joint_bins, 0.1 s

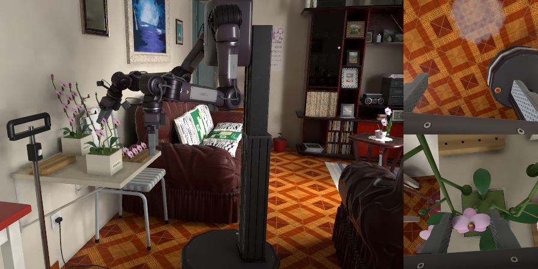R joints 34 1 -49 69 4 -78 59, 617 0 264, 48 -14 -87, -28 -96 0, 47. L joints -5 -3 37 110 3 -104 -40, 342 440 252, 0 0 -100, 0 -100 0, 110. Torso joints 912. Base. Camera 246 1493 542, -6 -97 -23, -100 6 0

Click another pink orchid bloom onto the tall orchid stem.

128 128 128 127 128 129 128 95 128 128 128 128 128 128 128 255 128 128 128 128
